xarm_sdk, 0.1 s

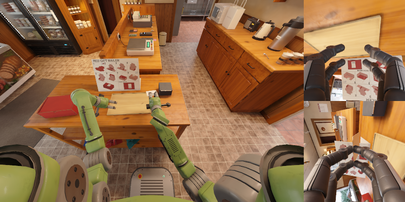R 567 -7 1082, 94 13 -31, -31 -4 -95, 0, tips 18 -8 146, 18 3 146, -18 4 145, -18 -7 146. L 541 297 1012, 47 -16 -87, 23 97 -5, 40, tips 19 28 147, 18 -28 147, -18 -28 147, -18 27 147. Base. Head 0 52. Camera 108 -3 1604, 62 0 -79, 0 -100 0
right.set_servo_cartesian([566.7, -6.6, 1082.4, -108.0, 0.1, -82.1])
right.set_gripper_position(0)
right.move_thumb(18.4, -7.9, 146.2)
right.move_index(18.4, 3.3, 146.0)
right.move_middle(-18.4, 4.3, 145.0)
right.move_ring(-18.4, -7.3, 146.0)
left.set_servo_cartesian([541.2, 296.8, 1011.9, -176.5, 29.5, 168.4])
left.set_gripper_position(268)
left.move_thumb(18.8, 27.9, 146.8)
left.move_index(18.4, -27.8, 147.0)
left.move_middle(-18.4, -28.1, 146.6)
left.move_ring(-18.4, 27.3, 147.1)
base.move(0.0, 0.0, 0.0)
head.move(0.0, 51.7)

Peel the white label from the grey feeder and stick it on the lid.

right.set_servo_cartesian([566.6, -5.0, 1082.5, -108.0, -0.1, -82.1])
right.move_thumb(18.4, 2.7, 141.4)
right.move_index(18.4, -10.8, 139.0)
right.move_middle(-18.4, -6.9, 139.8)
right.move_ring(-18.4, 7.9, 138.8)
left.set_servo_cartesian([541.1, 298.3, 1011.5, -176.4, 29.5, 168.5])
left.set_gripper_position(266)
left.move_thumb(18.8, 28.0, 146.8)
left.move_index(18.4, -27.9, 146.9)
left.move_middle(-18.4, -28.3, 146.9)
left.move_ring(-18.4, 27.1, 147.2)
base.move(1.0, 24.2, 0.0)
